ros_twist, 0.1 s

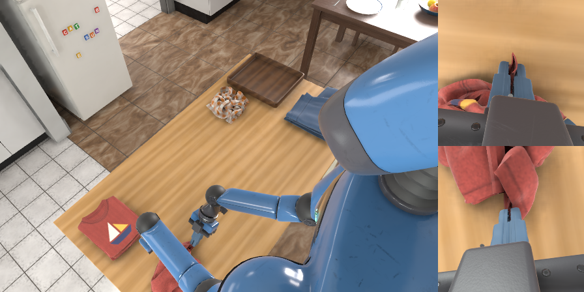R 443 57 55, 2 56 -83, 100 0 3, 2. L 532 157 52, 4 0 -100, -6 -100 0, 8. Base. Camera 78 299 1213, 40 -44 -80, -76 -65 -2

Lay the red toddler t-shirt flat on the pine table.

right_twist: {linear: {x: -0.003, y: -0.076, z: 0.137}, angular: {x: -0.03, y: -0.24, z: -0.16}}
right_gripper: {position: 0.004}
left_twist: {linear: {x: -0.017, y: -0.016, z: 0.149}, angular: {x: -0.03, y: -0.17, z: 0.00}}
left_gripper: {position: 0.004}
cmd_vel: {linear: {x: 0.000, y: 0.000}, angular: {z: 0.00}}
